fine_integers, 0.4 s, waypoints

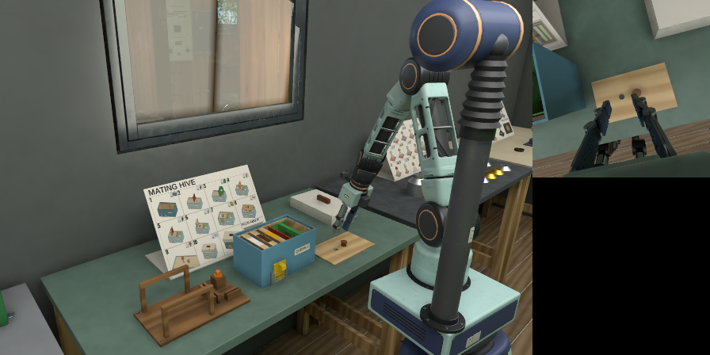R 474 -90 101, 30 5 -95, 13 -99 -1, 46. Base. Camera -487 840 760, 79 -51 -34, -53 -85 1
47411,-9037,10145,-30716,-2065,-4787,4620,0,0,0

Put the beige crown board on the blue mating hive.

48951,-12786,7934,-30762,-2046,-4854,4620,-1,2,0
